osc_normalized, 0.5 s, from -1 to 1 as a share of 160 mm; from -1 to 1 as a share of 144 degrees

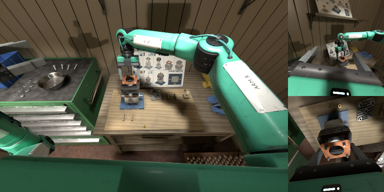R 605 108 234, -28 -2 -96, 6 -100 0, 88. L 416 352 481, 79 -61 -7, -61 -78 -10, 110. Base. Head 2 50. Camera 132 6 641, 64 3 -77, 4 -100 0

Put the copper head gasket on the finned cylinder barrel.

[-0.003, 0.002, -0.130, 0.000, 0.000, 0.000, -0.53, 0.000, 0.000, 0.000, 0.000, 0.000, 0.000, -1.00, 0.000, 0.000, 0.000, 0.000, 0.000]
